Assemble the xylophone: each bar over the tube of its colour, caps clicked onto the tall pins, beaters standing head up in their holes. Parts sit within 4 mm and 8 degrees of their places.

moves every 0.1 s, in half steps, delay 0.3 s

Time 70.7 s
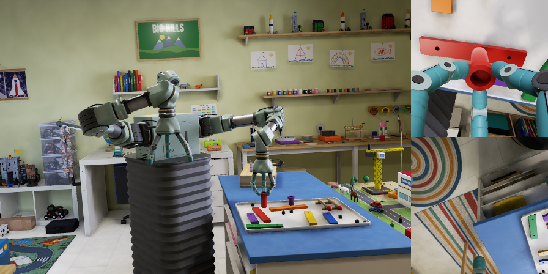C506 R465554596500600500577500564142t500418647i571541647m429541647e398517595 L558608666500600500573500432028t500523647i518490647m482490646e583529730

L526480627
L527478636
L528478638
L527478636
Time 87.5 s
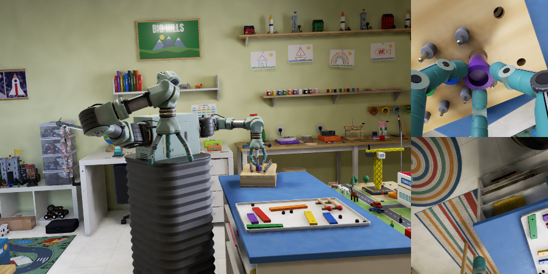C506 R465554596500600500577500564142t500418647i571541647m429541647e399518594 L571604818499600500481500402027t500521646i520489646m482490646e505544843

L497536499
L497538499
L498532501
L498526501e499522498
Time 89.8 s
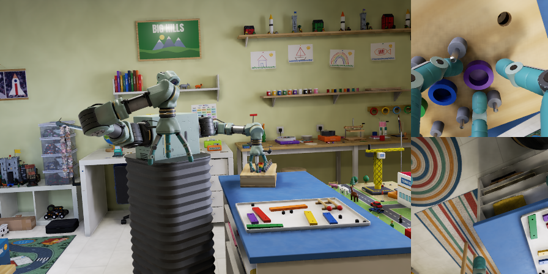C506 R465554596500600500577500564142t500418647i571541647m429541647e399517594 L571614817501600498481498402042t500529647i525486647m475486646e504550842

L506418462500498500500t500510500i509495500m491495500e520464501
L512422429500494500500e545470496
L517444397500488500500e570490489
L522474376500480500500e587514482
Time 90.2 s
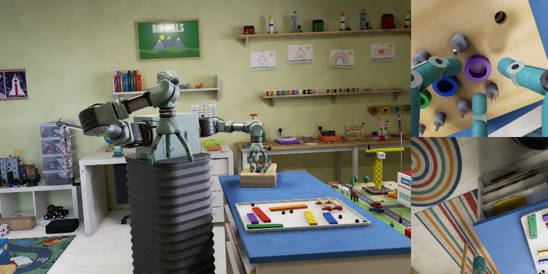C506 R465554596500600500577500564142t500418647i571541647m429541647e399517594 L572606816501600498481498402053t500535647i529483647m470483646e505546843

L524498368500470500500e601526475
L524508365500462500500e610530466
L523518366500458500500e618532454
L523516363500454500500e619532448
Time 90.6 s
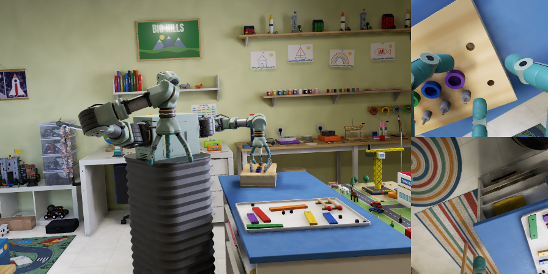C506 R465554596500600500577500564142t500418647i571541647m429541647e399517594 L575600797501600498491498400062t500539647i534481647m466481646e518546840

L524514365500454500500e623522436
L524516365500454500500
L524516365500454500500
L524516365499452498500
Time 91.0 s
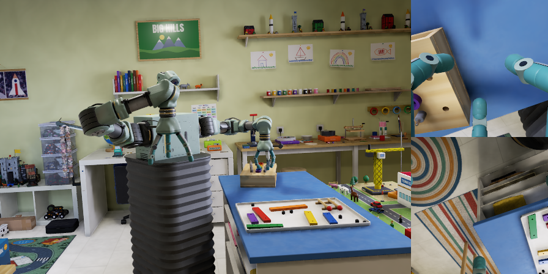C506 R465554596500600500577500564142t500418647i571541647m429541647e399517594 L579603774501600499516499401062t500539647i534481647m466481646e538551832

L524516365499452498500
L524516365497452499500
L523516363498454501500
L523518366498454501500
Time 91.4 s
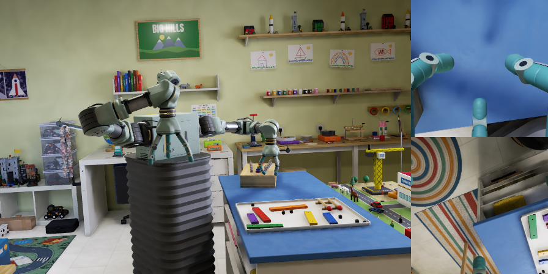C506 R465554596500600500577500564142t500418647i571541647m429541647e398517594 L584607749502600500544499410062t500539647i534481647m466481646e558548817

L522518364498454501500
L523518366498452501500e572450357
L523516363497452499500e562462352
L524516365499452498500e551478354
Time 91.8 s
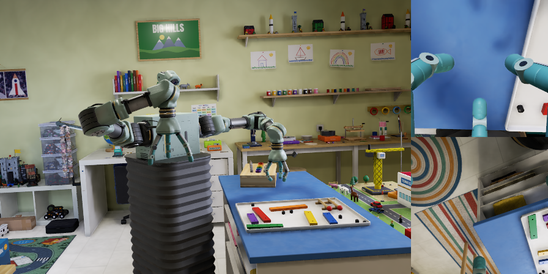C506 R465554596500600500577500564142t500418647i571541647m429541647e398517594 L588610729501600500563500423062t500539647i534481647m466481646e574538797

L524516365499454498500e541492357
L524516365500454500500e531502353
L524518365498454501500e521506356
L523518363497454499500e511516360
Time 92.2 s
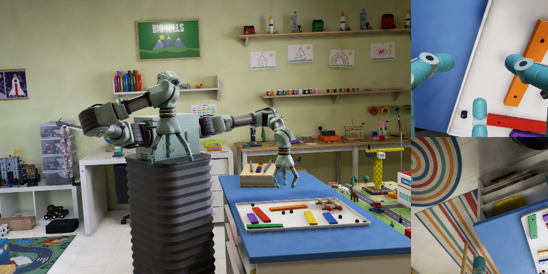C506 R465554596500600500577500564142t500418647i571541647m429541647e398517594 L592613706501600501582500443062t500539647i534481647m466481646e583533773

L523516363497454499500
L523516366499456498500
L523516366500460500500
L524520368499466498500
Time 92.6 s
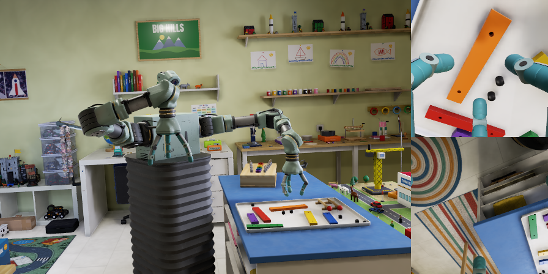C506 R465554595500600500577500564142t500418647i571541647m429541647e398517594 L597617680500600500595500470062t500539647i534481647m466481646e586535749

L523522371497474499500
L520526390497482499500
L514530421
L507526457
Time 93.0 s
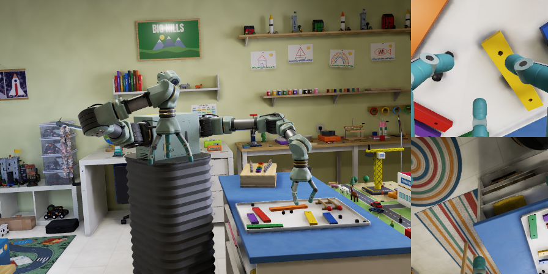C506 R465554595500600500577500564142t500418647i571541647m429541647e398517594 L601620660500600501599500487062t500539647i534481647m466481646e582540725

L503516483
hold
hold
hold
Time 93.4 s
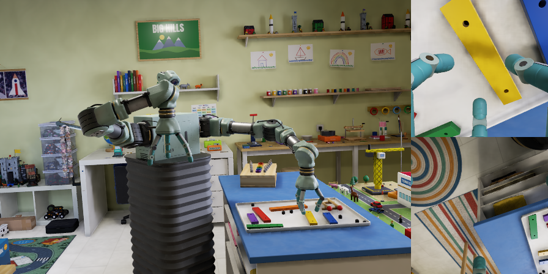C506 R465555595500600500577500564142t500418647i571541647m429541647e398517595 L602625649499600500600501491062t500539647i534481647m466481646e577545713

hold
L498498501
hold
L498506501
L498520501
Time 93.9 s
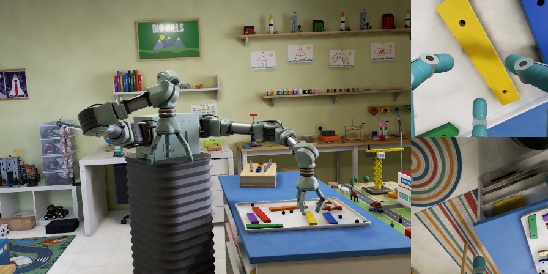C506 R465554595500600500577500564142t500418647i571541647m429541647e398517595 L603625649500600500600500491062t500539647i534481647m466481646e577545713

L498532501502500499500
L498536501
L499528503
L498516504
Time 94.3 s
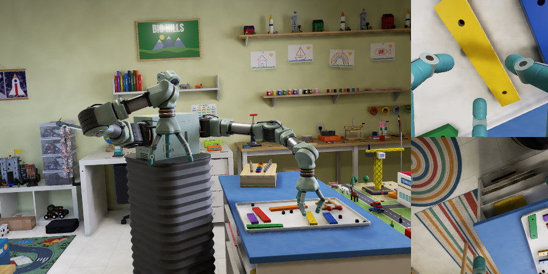C506 R465554595500600500577500564142t500418647i571541647m429541647e398517595 L603627649500600500600500491062t500539647i534481647m466481646e576547712

hold
hold
Lt500491500i492504500m507504500
Lt500488500i489506500m510506500
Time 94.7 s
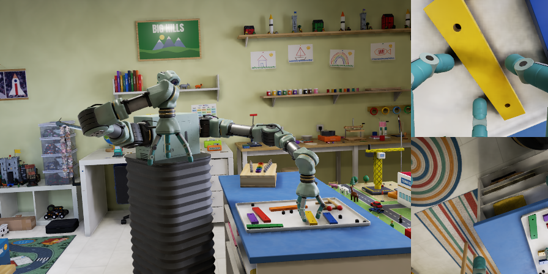C506 R465555595500600500577500564142t500418647i571541647m429541647e398517594 L603632649500600500600500491062t500539647i534481647m466481646e576550710

Lt500489500m510506500
Lt500497499i495503499m504502499
Lt500494497i492505496m508504497
Lt500489496i488508495m511507495
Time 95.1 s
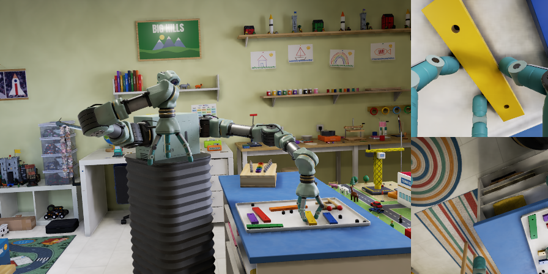C506 R465554595500600500577500564142t500418647i571541647m429541647e398517595 L603632649500600500600500491044t500529647i526485647m474485647e576550711

Li489507495m511507495
Lt500488497i492507497m508508497
Li493507496m507507497
Li494507497
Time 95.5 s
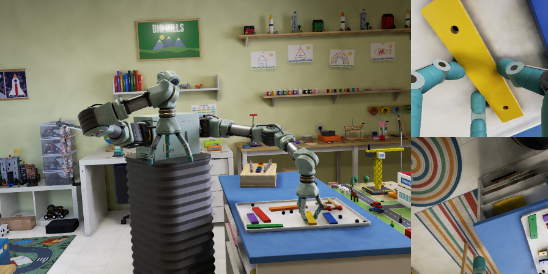C506 R465554595500600500577500564142t500418647i571541647m429541647e398517595 L603632649500600500600500491033t500529646i517486644m482486644e576550710

hold
Lt500489496i496507498m503506498
Lt500490497i498506499m502505499
Lt500491497i499505499m501505499
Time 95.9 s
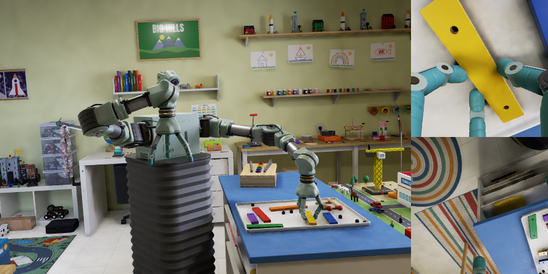C506 R465554595500600500577500564142t500418647i571541647m429541647e398517595 L603632649500600500600500491031t500529647i516487644m484487644e576550711

Li500505499m500505499
L499496506t500492497m500505499
Li501505499m499504499
hold
Lm500505499
Lt500491497i497505499m502505499
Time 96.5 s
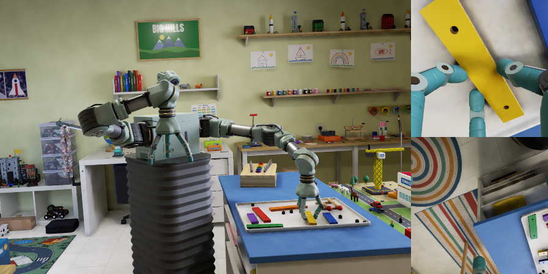C506 R465554595500600500577500564142t500418647i571541647m429541647e398517595 L603632649500600500600500491032t500529647i516486644m483487644e576550711

Lt500489496i496506498m504506498
L498494504
L498476504
L497454509t500490497i498506498m502505499
L495432535
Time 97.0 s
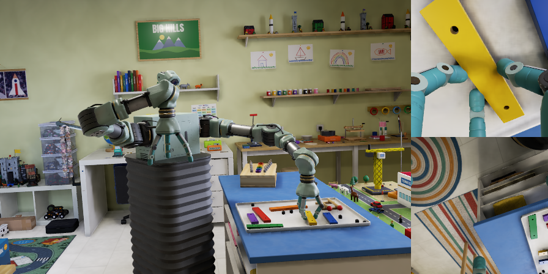C506 R465554595500600500577500564142t500418647i571541647m429541647e398517595 L603632649500600500600500491031t500529647i516487644m483487644e576550711

L490424567500498500500
L485434602498492501500t500491497i499505499
L482450623498488501500m501505499
L483466635500480500500t500492497i500505499
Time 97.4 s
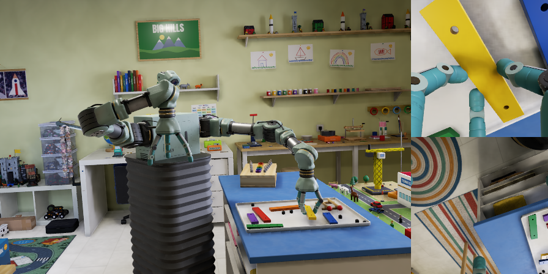C506 R465555595500600500577500564142t500418647i571541647m429541647e398517595 L602623653501600500600499491032t500529647i516487644m483487644e579543718

L482476638500476500500m500504499
L481480639501472502500
L481482639501468502500i499504499
L481482639501468502500t500491497i498505499m501505499
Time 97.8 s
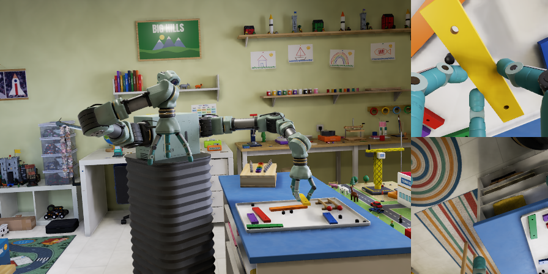C506 R465554596500600500577500564142t500418647i571541647m429541647e398517595 L600617674501600500600499501032t500529647i516487644m483487644e585537741

L481482639501466502500m502505499
L479482637500466500500t500490497
L479482637500466500500i498506498
L479482637500468500500t500491497i498505498
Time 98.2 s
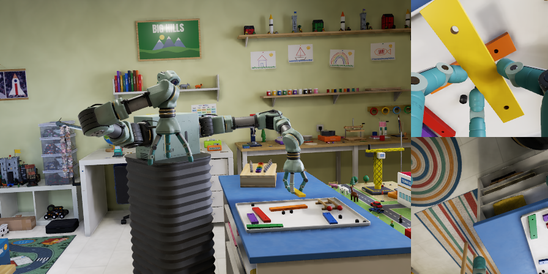C506 R465554596500600500577500564142t500418647i571541647m429541647e398517594 L597614697500600500598500519032t500529647i516487644m483486644e585536765

L479480637501468502500
L481482636501468502500t500492497i499505499m501504499
L481480636501466502500
L482482638500466500500i500504499m500504499
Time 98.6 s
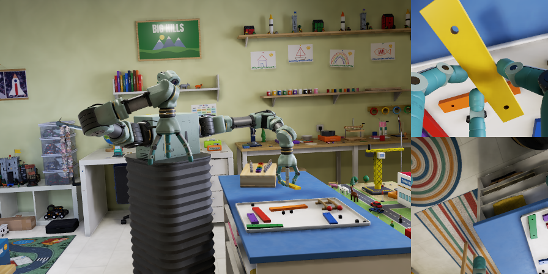C506 R465554596500600500577500564142t500418647i571541647m429541647e398517594 L594611720500600499593500538032t500529647i516487644m483487644e578538788

L479482637502466499500i499505499m501504499e416538608
L479482637502466499500t500491497e410546602
L479482637503468501500i498505498m502505498
L481482636501468502500
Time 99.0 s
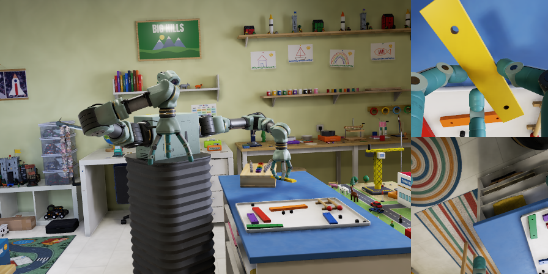C506 R465554596500600500577500564142t500418647i571541647m429541647e398517594 L592609743500600499583500555032t500529647i516486644m483486644e566543809

L481480636501468502500
L481480636500466500500t500490497i497506499m502505499
L479480637502466499500t500489496i497506498m503506498e402514559
L479482637502466499500i496506498e405508552
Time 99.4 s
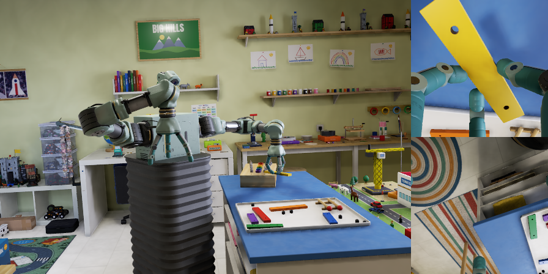C506 R465554596500600500577500564142t500418647i571541647m429541647e398517594 L589606766500600500572500570032t500529647i516487644m483487644e549550825

L479482637500466500500e409502545
L479482637500466500500t500490497i497506498e412496538
L481480636500466500500e418494532
L481480636503468501500e426488526
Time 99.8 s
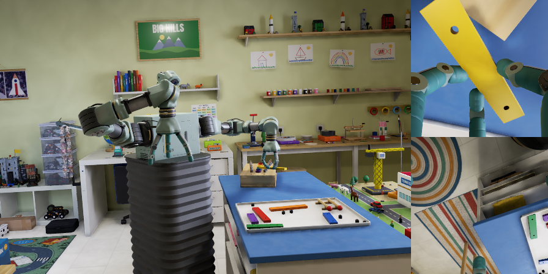C506 R465555596500600500577500564142t500418647i571541647m429541647e398518594 L586603792500600499554501584031t500529646i516487644m483487644e532551834

L481482636503468501500m502505499
L479482637503468501500i498505499
L479480637500468500500
L479482637500472500500t500491497i499505499
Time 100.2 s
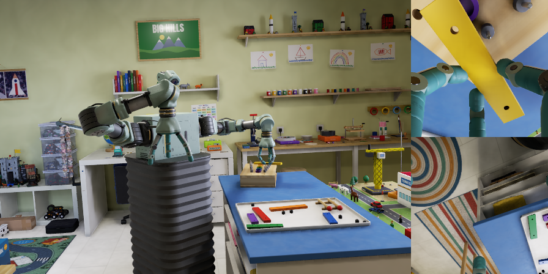C506 R465554596500600500577500564142t500418647i571541647m429541647e398517594 L584601812500600500540500592031t500529647i516487644m484487644e519550839

L479486637502478499500m501504499e467482508
L480494634502484499500t500492497i499505499e475488505
L482506626502490499500i500505499m500504499e482496502
L486520594e496506501
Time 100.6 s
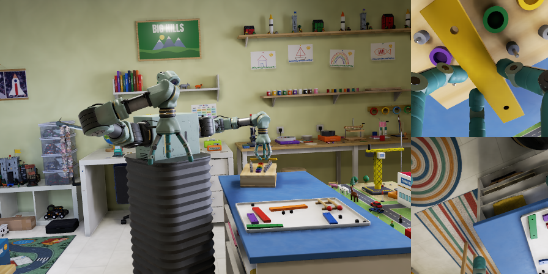C506 R465554596500600500577500564142t500418647i571541647m429541647e399518594 L581598835500600499524501597032t500529647i516486644m483486644e511546842

L490532557
L495530525
Lt500491497i498505498m502505499
hold
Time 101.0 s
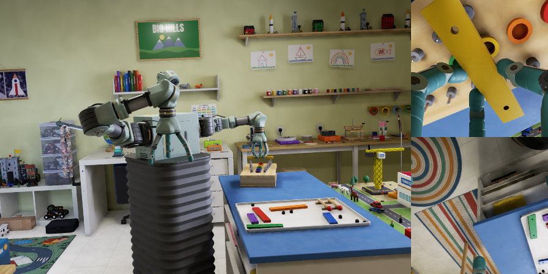C506 R465554596500600500577500564142t500418647i571541647m429541647e399517594 L579601852500600499520501598032t500529647i516486644m483486644e510546842

Lt500490497
hold
hold
hold
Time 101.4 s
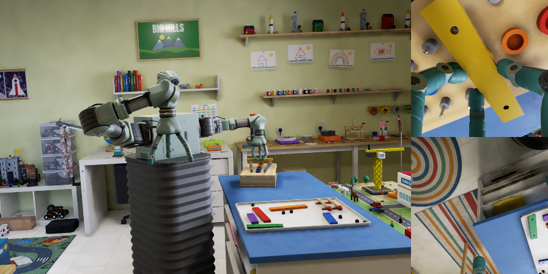C506 R465554596500600500577500564142t500418647i571541647m429541647e399518594 L579604853500600500520500598032t500529647i516487644m483486644e510548842

hold
L498496497t500492497i499505499m501504499
hold
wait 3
L496500498506498498500
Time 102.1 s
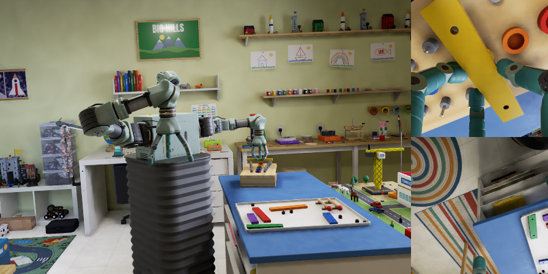C506 R465554596500600500577500564142t500418647i571541647m429541647e399518594 L579604853500600500520500598032t500529647i516486644m483486644e509548842

L497506495511498498500
L497514495
L496520498
L497524499
L496526501
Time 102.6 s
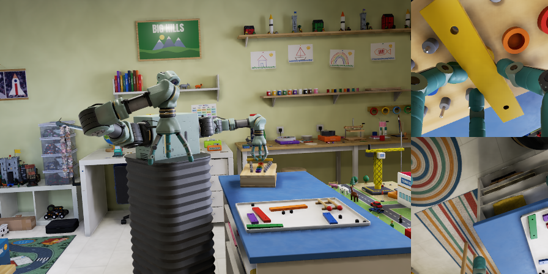C506 R465554596500600500577500564142t500418647i571541647m429541647e399518594 L579604853501600504519496598032t500529647i516486644m483486644e509549842

L498522501
L496518501
hold
L497502499
